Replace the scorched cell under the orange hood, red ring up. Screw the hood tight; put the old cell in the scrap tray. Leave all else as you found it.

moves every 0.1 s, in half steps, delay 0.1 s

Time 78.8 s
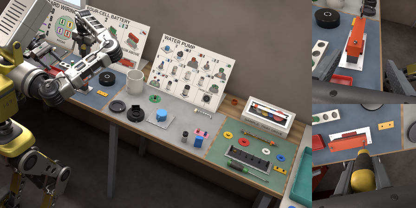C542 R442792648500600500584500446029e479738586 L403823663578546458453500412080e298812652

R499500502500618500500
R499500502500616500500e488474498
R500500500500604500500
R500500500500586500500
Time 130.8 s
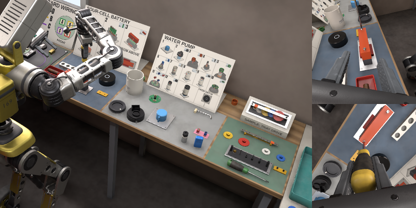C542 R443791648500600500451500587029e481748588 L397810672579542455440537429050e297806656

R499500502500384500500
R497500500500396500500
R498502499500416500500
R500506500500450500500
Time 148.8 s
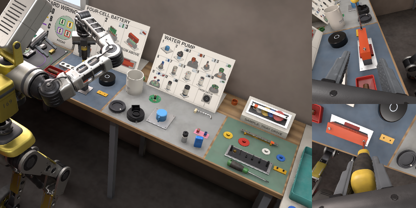C542 R443793647500600500600500499029e481745587 L397809672579542455440537429050e297806656

R499506502500622500500
R499506502500622500500
R499506502500620500500
R499506502500618500500
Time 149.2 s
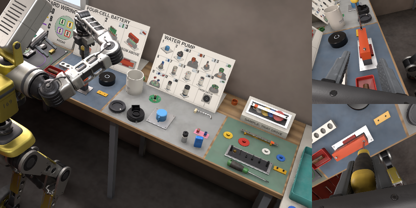C542 R442793648500600500562500421029e480741586 L397809672579542455440537429050e297806656

R499506502500606500500e493478496
R502506501500588500500
R502506501500552500500
hold
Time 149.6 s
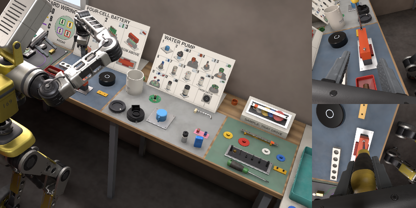C542 R442793648500600500489500401029e478737585 L397809672579542455440537429050e297806656

hold
R500506500500502500500
hold
R500504500
R500496500
R500488500500492500500
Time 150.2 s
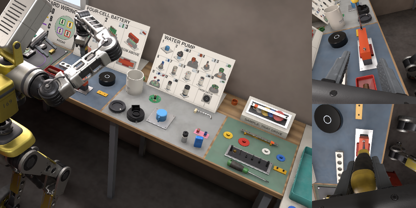C542 R442793648500600500482500402029e478736585 L397810672579542455440537429050e297806656

R500488500500452500500
R500496497500406500500
R501502498500386500500
R501500498500382500500
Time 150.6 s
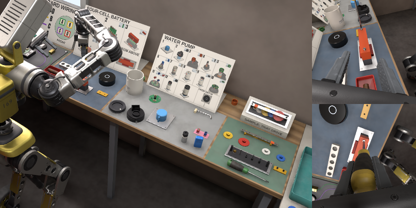C542 R442791648500600500518500402029e479738585 L397810672579542455440537429050e297806656

R501500498500382500500
R501500498500382500500
R500500500500382500500
R501500498500382500500
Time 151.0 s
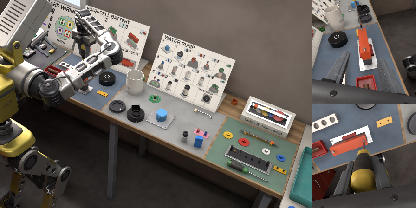C542 R442792648500600500588500452029e480742586 L397809672579542455440537429050e297806656

R502500501500382500500e503508500
R503502500500382500500
R502500501500380500500
R502500501500380500500
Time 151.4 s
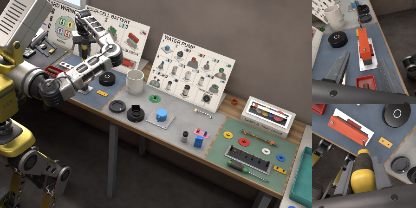C542 R443792648500600500592500539029e481745587 L397810672579542455440537429050e297806656

R502500501500382500500
R500500500500382500500
R499502502500382500500
R499502502500382500500
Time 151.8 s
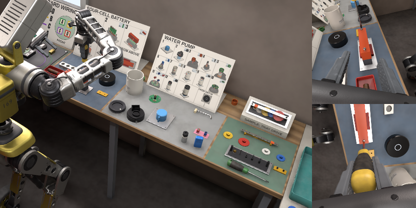C542 R443792648500600500527500596029e481749588 L397810672579542455440537429050e297806656

R500500503500382500500
R500500503500382500500e499508504
R499500502500380500500
R497500500500384500500
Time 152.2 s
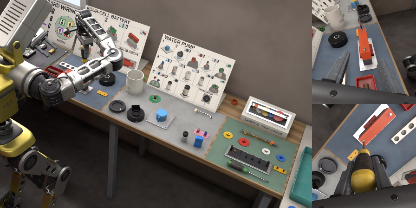C542 R443792648500600500442500581029e481752589 L397809672579542455440537429050e297806656

R497500500500396500500
R500500500500414500500
R500506500498450499500
R500512500498492499500
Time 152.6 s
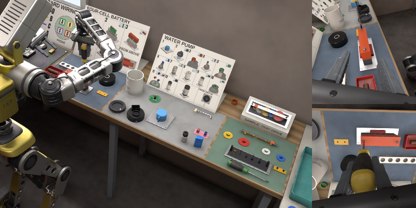C542 R443792648500600500401500517029e481754589 L397810672579542455440537429050e297806656

R500508500500548500500
R501506498500594500500e502490494
R501506498500616500500
R501506498499620502500
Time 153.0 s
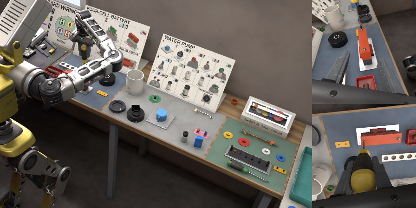C542 R443793648500600500410500544029e481753589 L397809672579542455440537429050e297806656

R501506498499620502500
R500506497500620500500
R500506497500622500500
R500506497499622502500
